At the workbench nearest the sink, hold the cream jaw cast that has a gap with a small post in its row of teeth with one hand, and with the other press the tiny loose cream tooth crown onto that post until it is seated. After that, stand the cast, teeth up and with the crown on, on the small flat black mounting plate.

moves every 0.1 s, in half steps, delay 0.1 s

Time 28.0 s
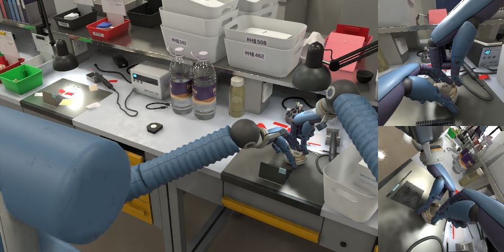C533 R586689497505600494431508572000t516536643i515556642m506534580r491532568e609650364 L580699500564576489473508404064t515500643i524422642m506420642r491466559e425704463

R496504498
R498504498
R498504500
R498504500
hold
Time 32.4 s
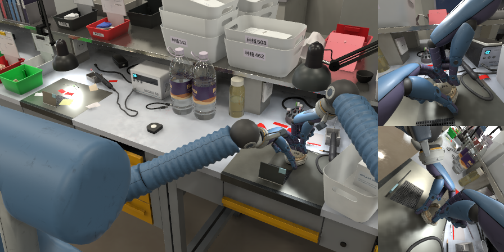C533 R586689497505600494431508572000t516539643i515550643m506535580r491532568e609651365 L580699500564576489473509404064t515500643i524422642m506419643r490464558e425704463

R498504498t499503499i501495498r500501497
R498502498m500500497
R498504498t500512498i502487494
R498506500t501521495i503479489m500500497r500501498
R498506500t501525494i504476487m500500497r500501497 Lt501478503
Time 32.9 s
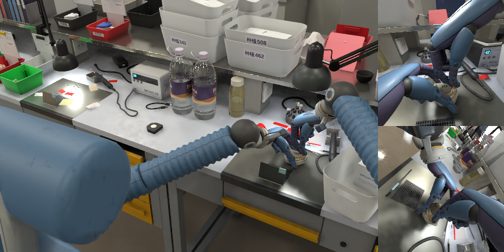C533 R586691497505600494431508572000t516539643i516550643m506536579r491533564e609652365 L580699500564576489473509404064t515500643i524422642m506419643r490464558e425704463

R498508498t501525495m501500496r500501497
R498510498m501500496r500501497
R500512498t501521496i505478489
Rt501522496i505477489m500500496r499501498
R500510498t501523496
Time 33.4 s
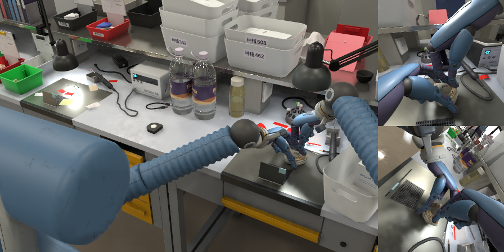C533 R586691497505600495431508572000t516541643i514550642m507536577r491535559e609652365 L580699500564576489473509404064t515500643i524422642m506419643r490464558e426704463

R500506498e496498506
R500500498t501524495i505476488m500500496r500501499
R500494498
R500488498t501523496i505477489
R502480500t501520497i504479490
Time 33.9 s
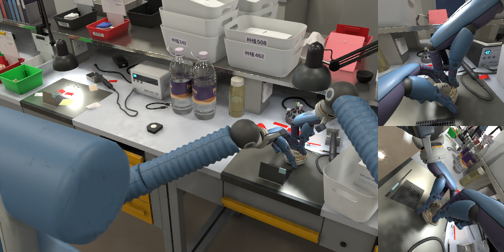C533 R586690497505600494431508572000t516541643i514550642m506536576r491536558e609650365 L580699500564576489473509404064t515500643i524422642m506420643r490464558e425704463

R506472502t501526494i505475487m500500496
R508470502t501522496i505477489r500499501
R510472504t501523496i505476488
R506480502t501519497i504479490
Rt501521496i505478489
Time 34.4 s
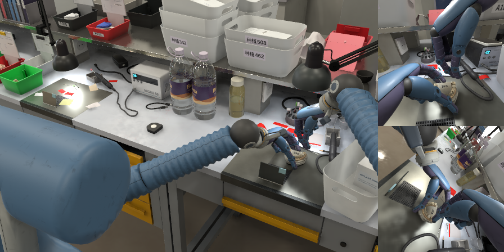C533 R589685498505600494431508572000t516541643i514550643m506536575r491535559e608648366 L580699500564576489473509404064t515500643i524422642m506420643r490464558e425704463

Rt501524495i505475487
Rt501520496i504479490m500500496r500501498
Rt500510498i502487494r500501497
Rt500501499i501496498r500501497
Rt499500499i500497499r500500501
Ri501497499m499500496r500498505
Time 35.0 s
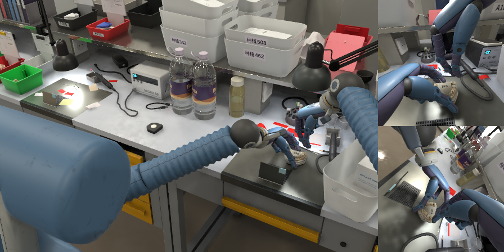C533 R589685498505600494431508572000t517540643i514551643m506536575r491536556e608648366 L580699500564576489473509404064t515500643i524422642m506420643r490464558e425704463

Rt499500499r501498506
Rt499499499m499500498r501498505
Rm500499500r500499503
Rm500499500r500499502
Rm499499500
Ri500496499r500500501
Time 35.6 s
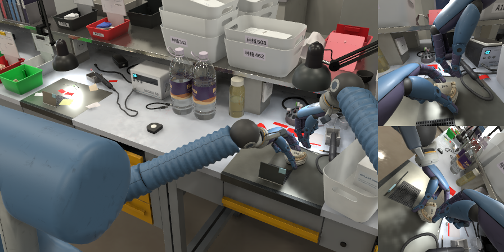C533 R589685498505600494431508572000t517540643i515551644m505535574r491533564e608648366 L580699500564576489473509404064t515500643i524422642m506420643r490464558e425704463

hold
Ri501496498
R498496500t499498499i501497499m499500500r500500501
Rm499500501r500499501
R498494498i501496498m498500500
R498474486t499491499i500502499m498500501r500499501
R498450474500502500500t499477500i500515500m498500503r500500503 L498496500
R497448466508510500500t499469500i500523501 L496486500
R495464464514520502500t499470499i500522500m498500503r500500503e535500445 L490474504
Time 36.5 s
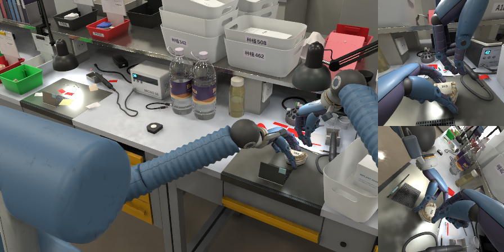C533 R589678495505600495432507573002t517531644i516560643m503535576r491532567e612646361 L580698500564576489473508404064t515500643i524422642m506420643r490464558e425704463

R491476462518526504500m499500503r500500503 L472464512498498500500e484486514
R489478464522530504500i500504499 L450464519498496500500e466486517
R485478462522530506500t499495499i500499500m500499502r500499501 L430466527500494500500e450492515
R485480460522530506500t499497499 L417472533500492500500t500479503m501515497e440498513
R485480462522530506500i499498500 L405478540500490500500e430500511
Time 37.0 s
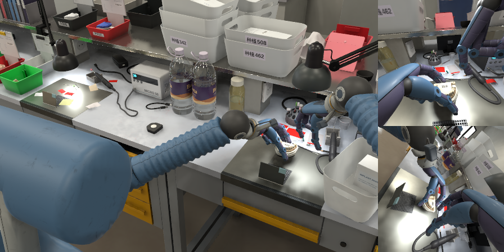C533 R586673486502599512453491588032t516509644i516576643m502534580r491532570e622647341 L569691505564576491477508403064t515500643i523422642m506420643r490464558e414701467

R485482462522530504500 L395484544500490500500e420500509
R483480462522530504500t499499499i499499499 L391486544500492500500e414500507
R483482460520530506500t500499500 L389484546500492500500e414496505
R485482460520530506500 L389486546500490500500e414494503
R485480460522530504500 L389486546500490500500e414492501
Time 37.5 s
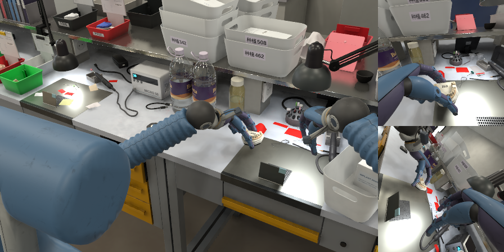C533 R583668477504595530480471594030t515509644i515574642m502534580r491531570e628649324 L541687517565576497486508401064t515500643i524422642m507420643r490464558e391700469

R483482462522530504500 L391488544500490500500e414492497
R483482462522530506500 L391490546500490500500e416490495
R483480462522530506500 L391494546500490500500e416488491
R485482462522530504500 L389500546500490500500e416490487
R483482462520530504500 L389500546500490500500e416488485
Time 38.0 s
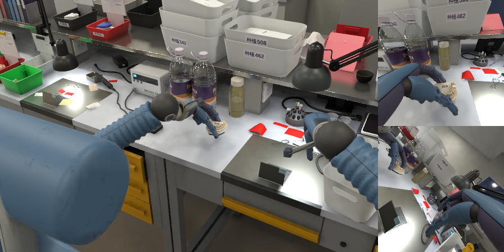C533 R579663467510588547507452587031t515508644i515574642m502534580r491531570e629656315 L512686530565576503495508400064t515500643i524422642m507420643r490464558e366698467

R485484464520530504500t500501500 L391504546500490500500e418486483
R490486476514520502500 L391502546500490500500e422482481
L391502544500490502500e422480479
L391502544500490502500e424478477
L393506544500490500500t502479503i499514498m499515496e428480475
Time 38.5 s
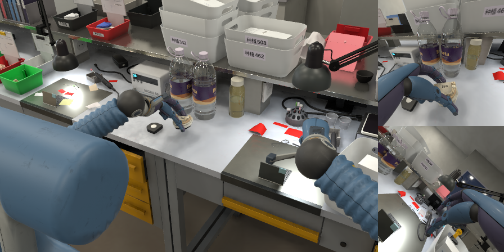C533 R577660462517582555523442578030t515509644i515574642m502534580r491531570e628661313 L483687543564576509504508400064t515500643i524422642m507420643r490464558e344692461

L409506536500492500500e442482477
L432512527500494500500e458490481
Ri500499500 L452514519500494500500e472496486
L466518513
L478514508
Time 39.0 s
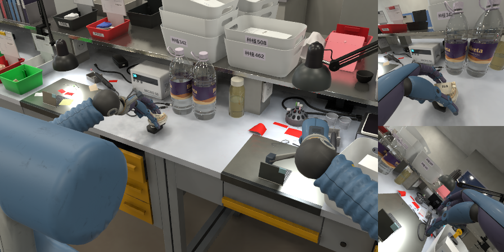C533 R577661462517582555523443579030t515509644i515574642m502534580r491531570e628661313 L464691551564576512510507401064t516500643i524422643m506420643r490464558e333689456

R500496496 L486512504
L494508500
L498506498
L500504498500498500500
hold
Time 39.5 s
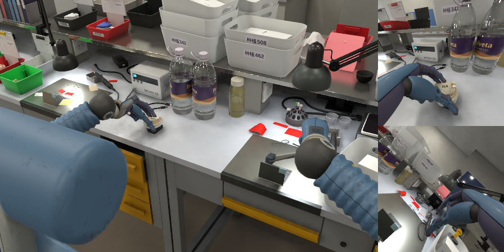C533 R577660462517582555523443579030t515509644i515574642m502534580r491531570e628661313 L460695552564576513511508401064t516500643i524422643m506420643r490464558e330689454

hold
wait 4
R502498496
hold
R502496496
R502496496
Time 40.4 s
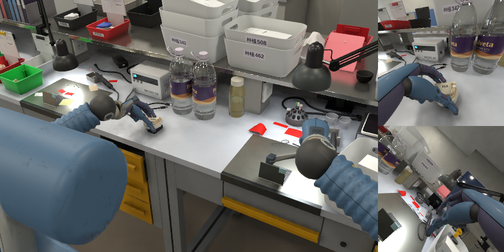C533 R577661462517582555523443579030t515509644i515574642m502534580r491531570e628661313 L460695553563576513512508401064t516500643i524422643m506420643r490464558e330689454

hold
Lt500483503i499511498m500512497
Lt500494501i499504499m500505499
Lt500501500i500499500m500499500
hold
Li500499500m500499500
